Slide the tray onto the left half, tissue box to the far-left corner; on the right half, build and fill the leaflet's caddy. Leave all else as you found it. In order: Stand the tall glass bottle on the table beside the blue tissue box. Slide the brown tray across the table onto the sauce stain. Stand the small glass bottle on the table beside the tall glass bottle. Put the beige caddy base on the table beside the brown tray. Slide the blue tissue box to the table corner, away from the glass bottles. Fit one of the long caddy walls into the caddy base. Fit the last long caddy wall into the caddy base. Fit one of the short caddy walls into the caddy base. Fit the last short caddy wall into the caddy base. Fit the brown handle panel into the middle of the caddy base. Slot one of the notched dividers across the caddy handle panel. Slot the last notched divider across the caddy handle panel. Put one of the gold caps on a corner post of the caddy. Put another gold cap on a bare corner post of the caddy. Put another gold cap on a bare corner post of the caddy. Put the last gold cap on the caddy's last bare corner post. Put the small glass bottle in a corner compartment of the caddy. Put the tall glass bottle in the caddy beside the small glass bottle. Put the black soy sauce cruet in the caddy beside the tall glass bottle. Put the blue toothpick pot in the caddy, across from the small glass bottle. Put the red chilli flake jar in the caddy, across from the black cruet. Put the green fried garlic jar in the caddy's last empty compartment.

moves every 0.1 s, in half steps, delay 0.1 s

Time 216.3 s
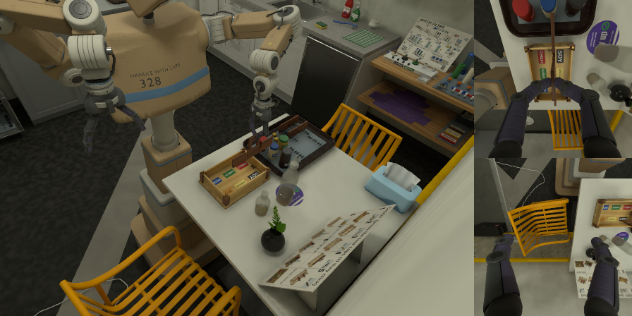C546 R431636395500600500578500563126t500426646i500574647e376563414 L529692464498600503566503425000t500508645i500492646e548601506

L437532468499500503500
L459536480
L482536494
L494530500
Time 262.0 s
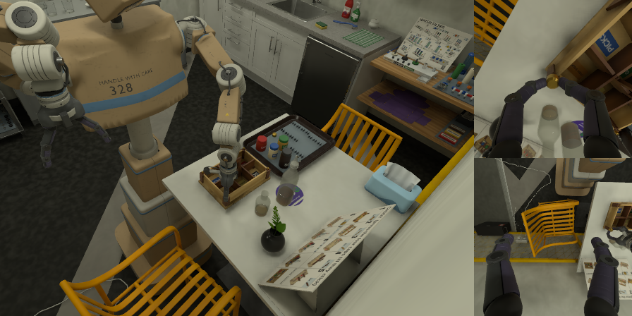C546 R411636381501600500577500564126t500426646i500574647e356563399 L507731422500600500505500600015t500516645i500483646e505636471

hold
hold
L500506504
hold
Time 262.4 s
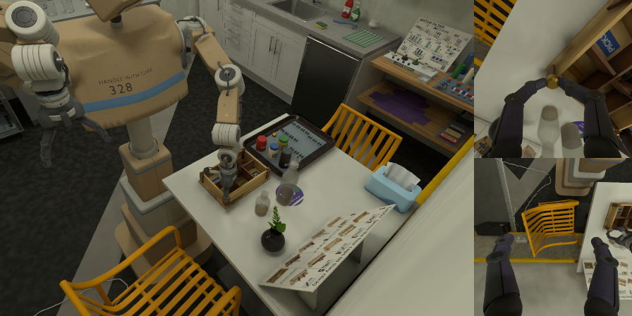C546 R411636381501600500577500564126t500426646i500574647e357563399 L507731422500600500505500600015t500516645i500484646e504636471

hold
L500500504
L500494504
L500490504
L500488504
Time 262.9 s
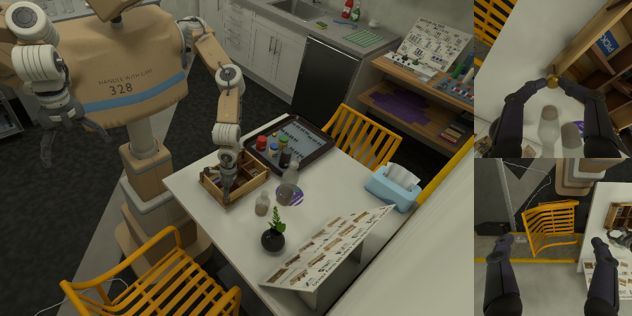C546 R411636381501600500577500564126t500426646i500574647e357563399 L507730422500600500505500600015t500516645i500484646e505636471

hold
hold
L498492505
hold
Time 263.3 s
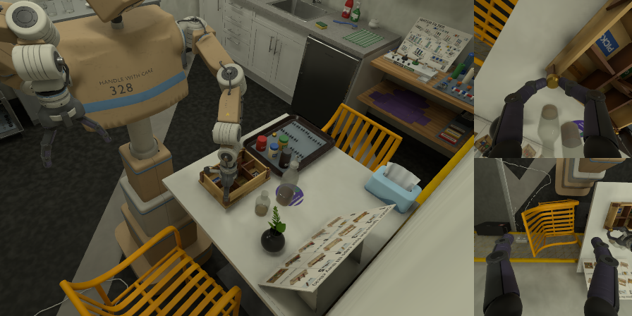C546 R411636381501600500577500564126t500426646i500574647e356563399 L507730422500600500505500600015t500516645i500484646e506635471

hold
L500498504t500481491i500530484
Lt500493498i500511496
L498480505t500501500i500499500
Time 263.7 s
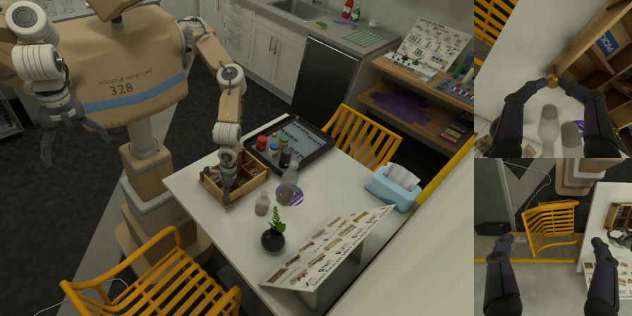C546 R411636381501600500577500564126t500426646i500574647e356563399 L507730422500600500505500600016t500516645i500483646e505635471

L500458506t500503500i500497500
L508452514500504500500t500504499i500495500
L520462529500510500500
L541472550501518502500t500504500i500496500
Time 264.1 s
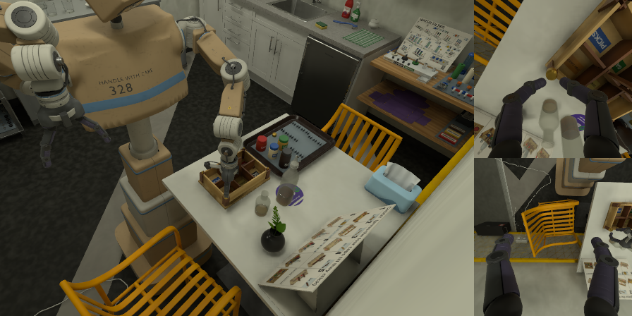C546 R411636381501600500577500564126t500426646i500574647e356563399 L509723424501600499509501600025t500521645i500479646e511630474

L559480569501526502500t500503501
L569486583500530500500i500498500
L567492588502532499500e560478567
L564494593502534499500e556476571
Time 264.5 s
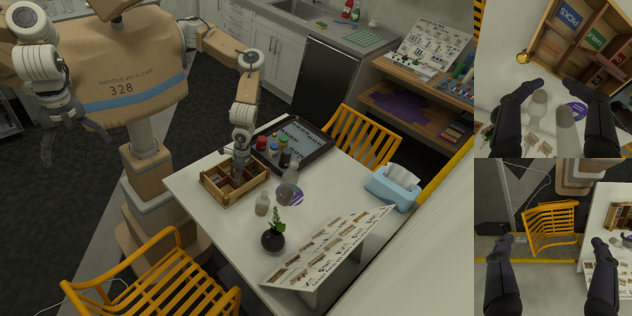C546 R411636381501600500577500564126t500426646i500574647e356563399 L522720439501600499528500596030t500524646i500477646e525626488

L561496596503536501500
L558498600501536502500
L557500600501536502500
L549502599500534500500
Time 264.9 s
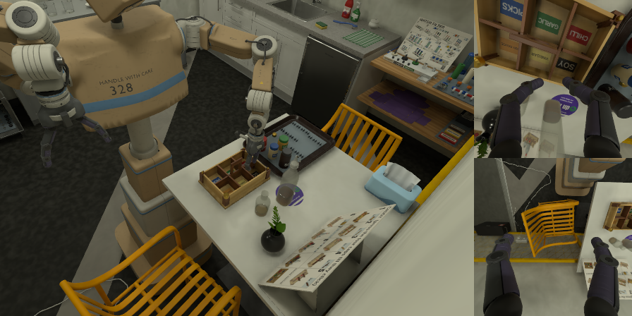C546 R411636382501600500577500564126t500426646i500574647e356563399 L534720459500600500552500585030t500524646i500477646e536622506

L546502602500534500500
L543502604502534499500
L539502605502536499500e513486583
L532502603500534500500e506496586
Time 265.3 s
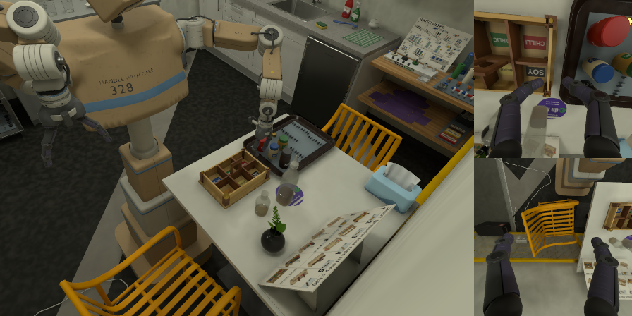C546 R411636382501600500577500564126t500426646i500574647e356563399 L544721480500600500572500570030t500524646i500477646e540620525

L528502605500534500500e500508592
L524504611502534499500e496518598
L521504608502534499500e487518593
L516512607502534499500e482514586
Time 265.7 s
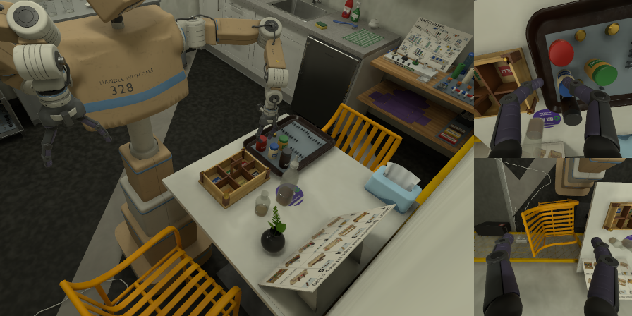C546 R412636382501600500577500564126t500426646i500574647e357563399 L549722502500600500586500551030t500524646i500477646e539623546

L512524601500532500500
L507538579500524500500
L502548555502516499500
L499542526502510499500
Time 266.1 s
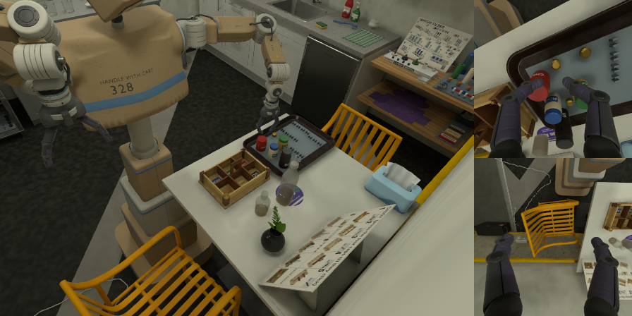C546 R411636382501600500577500564126t500426646i500574647e357563399 L552730519500600500594500535030t500524646i500477646e536626558

L497530510499504498500
L498516501
hold
hold
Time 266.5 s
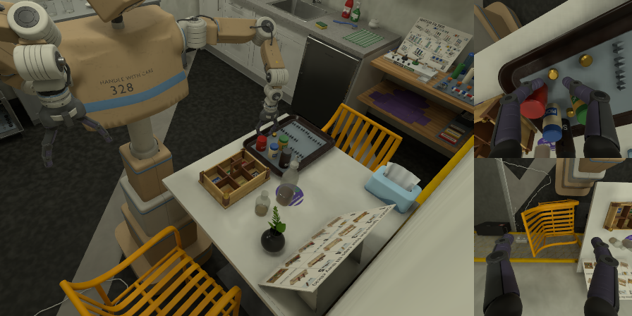C546 R412636382500600500577500564126t500426646i500574647e357563399 L552735520500600500594500533030t500524646i500477646e536627557

hold
hold
hold
L497496497
L494494496
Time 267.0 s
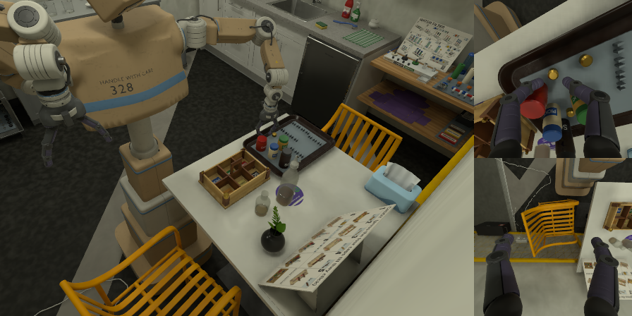C546 R412636382500600500577500564126t500426646i500574647e357563399 L552735520500600500594500533030t500524646i500477646e536627557

L494494496
hold
hold
L498510501
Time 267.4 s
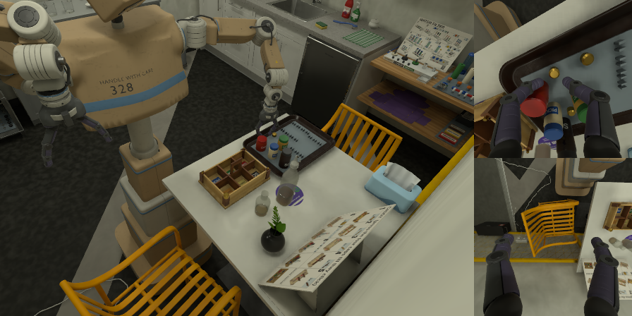C546 R412636382500600500577500564126t500426646i500574647e357563399 L552734519500600500594500533030t500524646i500477646e536627557

L499522503
L499528503
L501530502
L498526501500500500500
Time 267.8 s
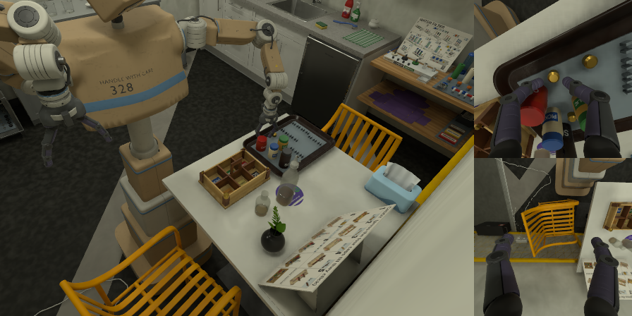C546 R412636382500600500577500564126t500426646i500574647e357563399 L552740519500600500594500533030t500524646i500477646e537630554

L496520501
hold
L496500501
hold
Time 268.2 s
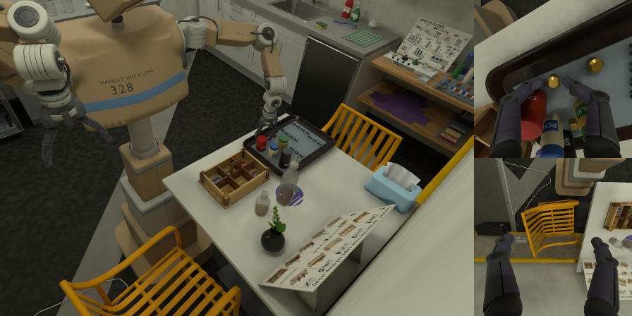C546 R411636382500600500577500564126t500426646i500574647e357563399 L552743519500600500594500533030t500524646i500477646e537631552

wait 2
Lt500496500i500504500
hold
Lt500495500i500504500
Lt500496500i500504500
Lt500496500i500504500
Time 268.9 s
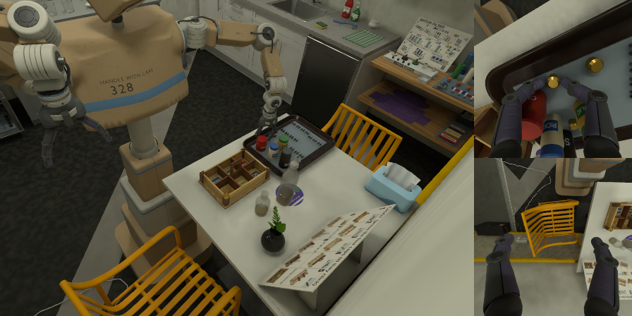C546 R412636382500600500577500564126t500426646i500574647e357563399 L552743519500600500594500533022t500519646i500480646e537631552

Lt500501500i500504500
Lt500491497i500514495
Lt500481491i500528486
L497494499t500472485i500536478
L497478499t500473486i500535479
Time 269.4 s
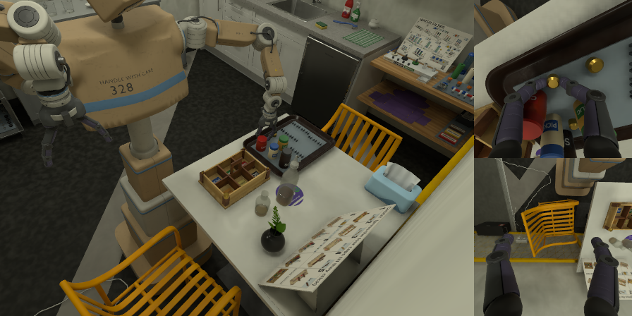C546 R412636382500600500577500564126t500426646i500574647e357563399 L552743519500600500594500533017t500517645i500484646e537631552

L496454500i500536479
L490426495
L482408486500502500500
L464406469500506500500
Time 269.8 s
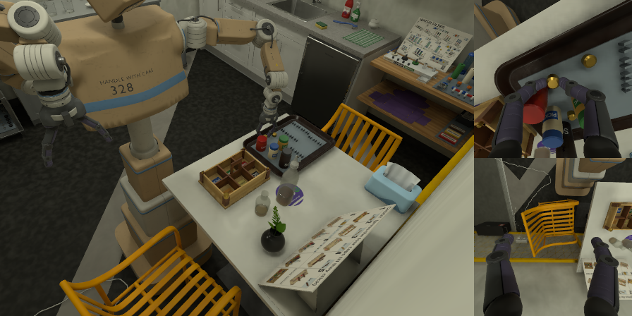C546 R412636382500600500577500564126t500426646i500574647e357563399 L551733519500600499594500533016t500516645i500484645e535626559

L447420452503508501500
L429444435503510501500
L419468424501512502500
L414486422501514502500
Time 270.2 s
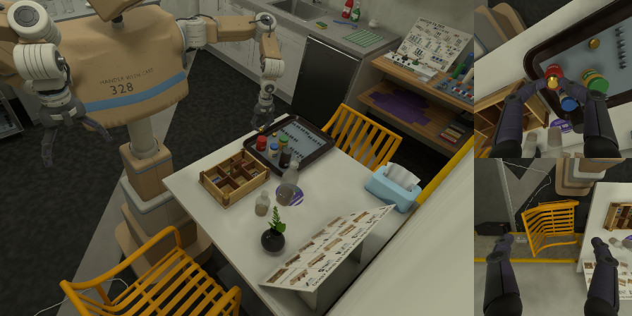C546 R411636382500600500577500564126t500426646i500574647e357563399 L540719508501600500596499527016t500516645i500484645e538623553

L411492421501514502500
L413494420501514502500e514498389
L410496419501514502500e507498381
L413496420500514500500e497498379
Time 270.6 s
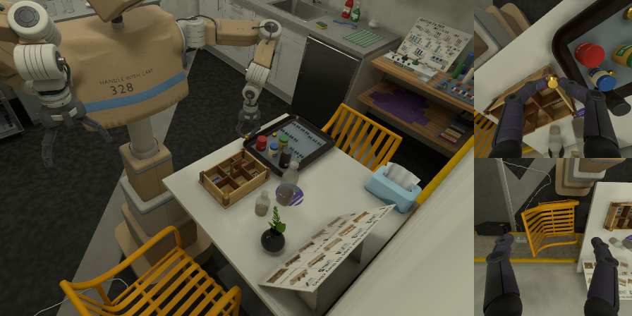C546 R412636382500600500577500564126t500426646i500574647e357563399 L523718491500600500598500517016t500516645i500484645e540623531

L411496421498512501500
L412496418498512501500
L413498420501514502500
L413502420500514500500
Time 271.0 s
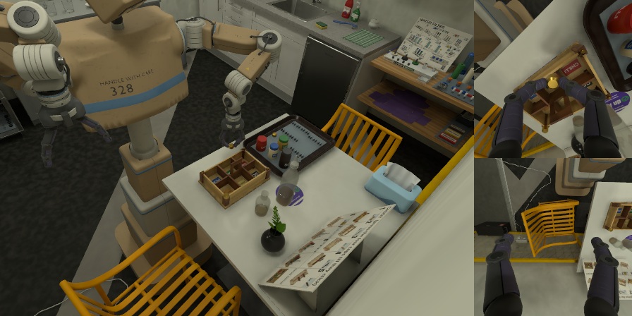C546 R411636382500600500577500564126t500426646i500574647e357563399 L505718475500600500600500508016t500516645i500484645e536624506

L413504420498514501500e444502391
L417508425498512501500e436492398
L423512429498512501500e432496409
L438518447500510500500e445514436
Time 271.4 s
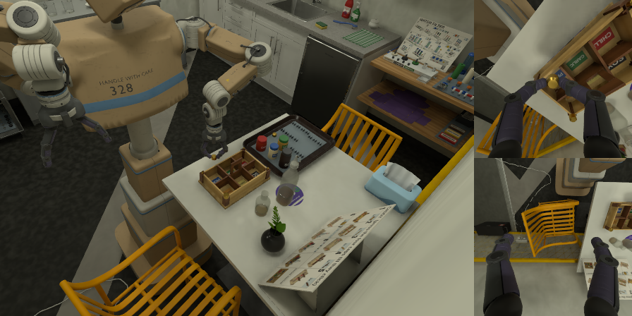C546 R411636381500600500577500564126t500426646i500574647e357563399 L488720458500600500600500499016t500516645i500484645e523624484

L455524462498508501500e457522457
L478528483e477528481
L494526496e491522495
L501516504
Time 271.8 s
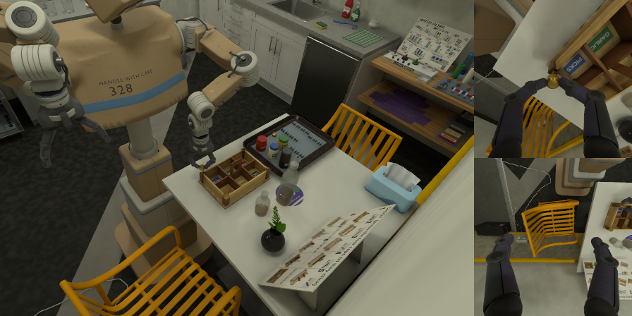C546 R411636381501600500577500564126t500426646i500574647e357563399 L480725451500600500600500495016t500516645i500484645e517629479

hold
hold
L499498503
hold
hold
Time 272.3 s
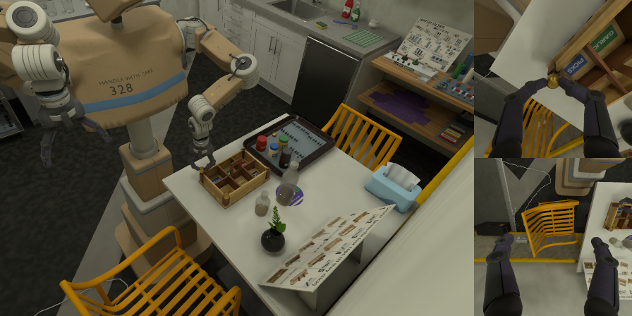C546 R411636381501600500577500564126t500426646i500574647e357563399 L480727451500600500600500495016t500516645i500484645e517629479

L502498506
L503500507
hold
hold
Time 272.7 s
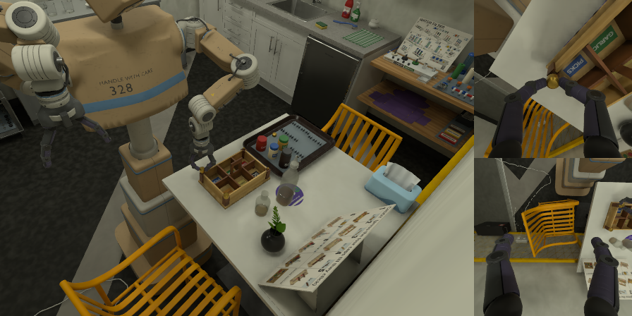C546 R411636381501600500577500564126t500426646i500574647e357563399 L481727451500600500600500495016t500516645i500484645e517630479

hold
L500502504
L500508504
L500512504
L501512502
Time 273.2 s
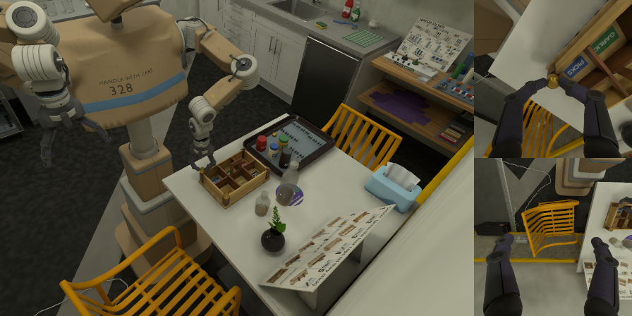C546 R411636381501600500577500564126t500426646i500574647e357563399 L481729452500600500600500495016t500516645i500484645e517631479

L501514502
L500512504
L500510504
L500512504
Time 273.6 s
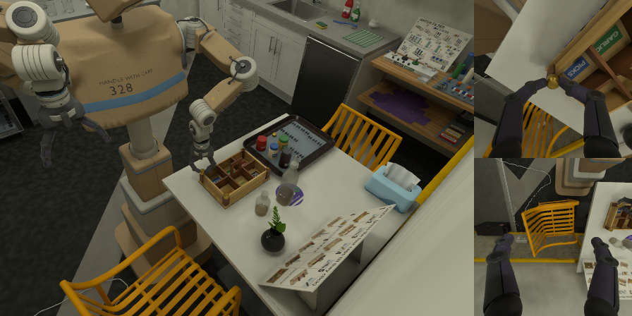C546 R411636381501600500577500564126t500426646i500574647e357563399 L481731451500600500600500495015t500516645i500484645e517633479

hold
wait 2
L499496503
L500488504
L499488503
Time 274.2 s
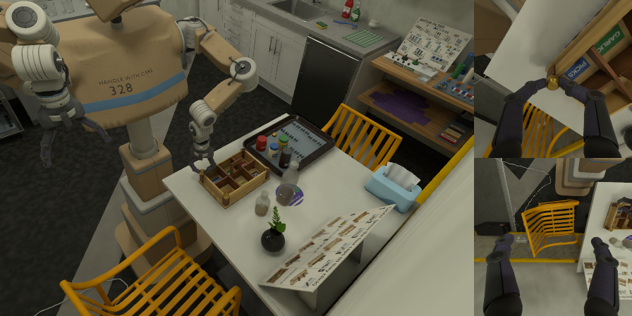C546 R411636381501600500577500564126t500426646i500574647e357563399 L481732452500600500600500494015t500516645i500484645e517633479

hold
L499492503
hold
L499494503
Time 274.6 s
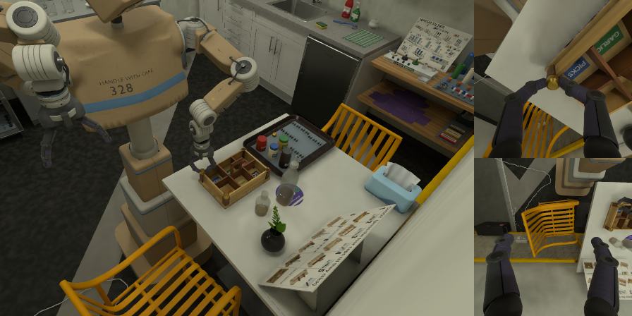C546 R411636381501600500577500564126t500426646i500574647e356563399 L481731452500600500600500495015t500516645i500484645e517632479

hold
Lt500480491i500527487
L499500503t500493498i500510497
L499498503t500501500i500499500
L499478503t500503500i500497500
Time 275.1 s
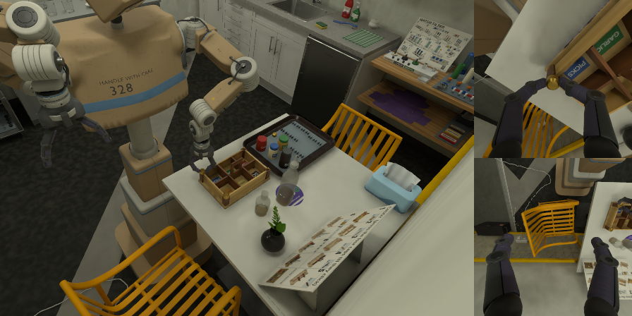C546 R411636381501600500577500564126t500426646i500574647e356563399 L481731452500600500600500495017t500517645i500483646e517633479

L502454506t500504499i500497499
L513446516500494500500
L529454530500486500500t500503500i500497500
L553466552502474499500t500502501i500497501
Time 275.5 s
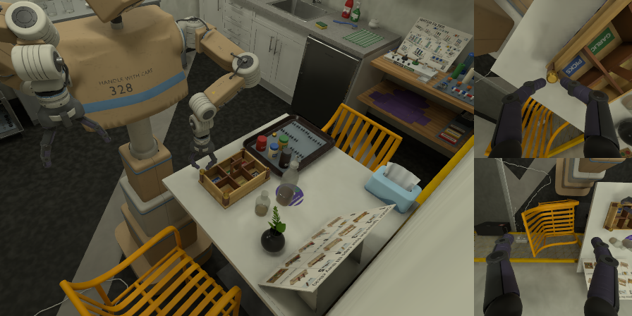C546 R411636381501600500577500564126t500426646i500574647e357563399 L482723453500600499600500497024t500521645i500480645e521627482

L571474571502464499500t500502501i500497501
L580484578501460502500t500502501e561484590
L582490582501460502500e559482601
L582494582500460500500
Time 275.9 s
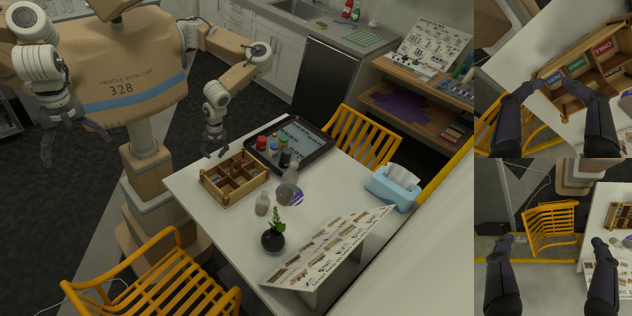C546 R411636381501600500577500564126t500426646i500574647e356563399 L497719467500600499597500522029t500523646i500478646e533623501

L579498581502460499500
L583500581502458499500
L583502579500460500500
L579502576500460500500
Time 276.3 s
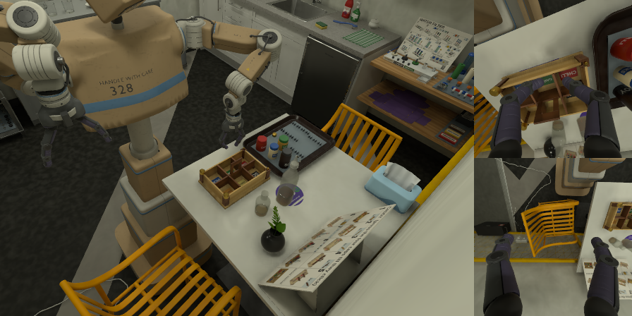C546 R411636382501600500577500564126t500426646i500574647e357563399 L514719483500600500587500549030t500524646i500477646e540623525

L581504580502460499500
L578506579502460499500e493498597
L581506580501460497500e488498589
L580506578501460497500e484498579
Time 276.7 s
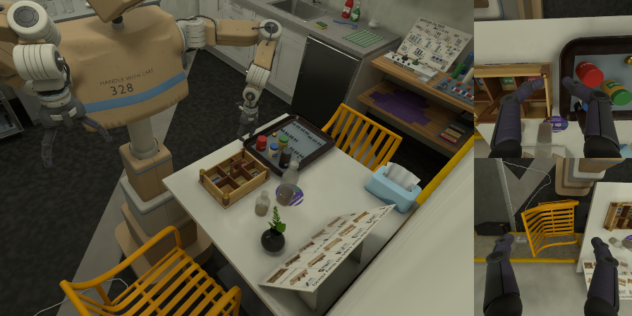C546 R411636382500600500577500564126t500426646i500574647e357563399 L531720499499600500569501572030t500524646i500477646e539623547

L578510579499460498500
L577512577499460498500
L580514578502458499500
L579518576502460499500
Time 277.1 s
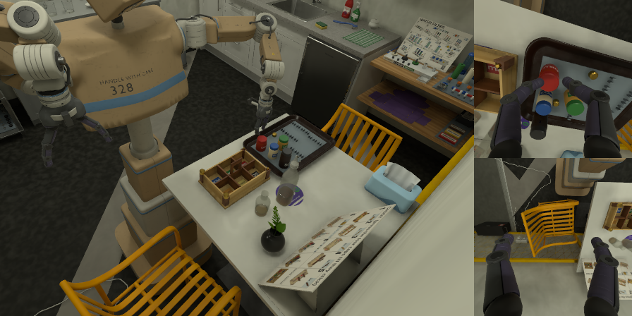C546 R412636382500600500577500564126t500426646i500574647e357563399 L548723516499600499546501589030t500524646i500477646e535624560

L573524572501462497500
L560532560501468497500
L546536546501476497500
L525536525
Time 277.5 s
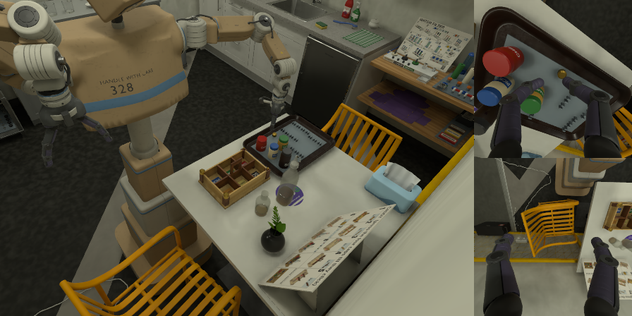C546 R412636382501600500577500564126t500426646i500574647e357563399 L563729529499600500523500597030t500524646i500477646e534627561

L508530510499496498500
L497516499
L496504500
hold
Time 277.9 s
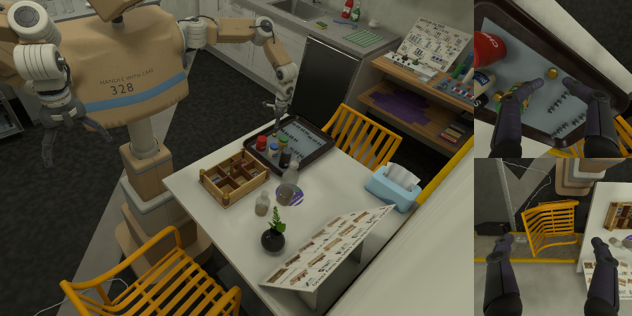C546 R412636382500600500577500564126t500426646i500574647e357563399 L565735531499600500519500598030t500524646i500477646e535628560

hold
hold
hold
L495494498
hold
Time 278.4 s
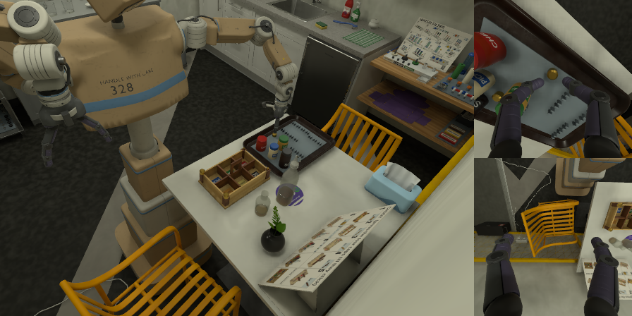C546 R412636382500600500577500564126t500426646i500574647e357563399 L565735531500600500519500598030t500524646i500477646e535628560

L495494498
hold
hold
hold
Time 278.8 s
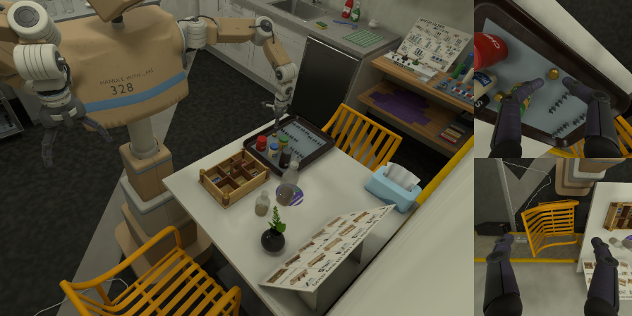C546 R412636382500600500577500564126t500426646i500574647e357563399 L565735531500600500519500598030t500524646i500477646e535628560

L498508501
L500520500
L500528500
L498530501
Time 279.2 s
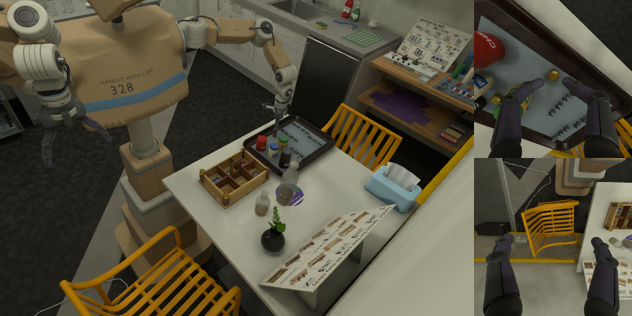C546 R412636382500600500577500564126t500426646i500574647e357563399 L565739531500600500519500598030t500524646i500477646e536630557

L499526503
L496520501
hold
hold
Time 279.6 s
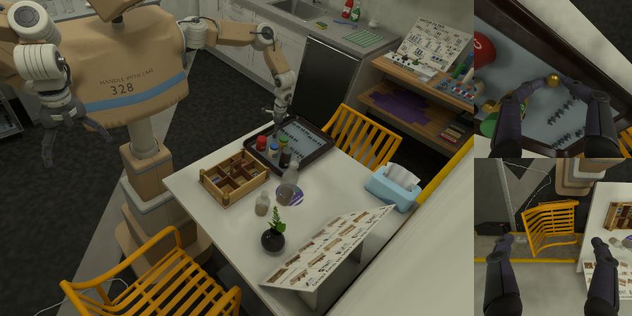C546 R412636382500600500577500564126t500426646i500574647e357563399 L565743531500600500519500598030t500524646i500477646e536632555

L497496499
hold
Lt500495500i500504500
hold
Lt500495500
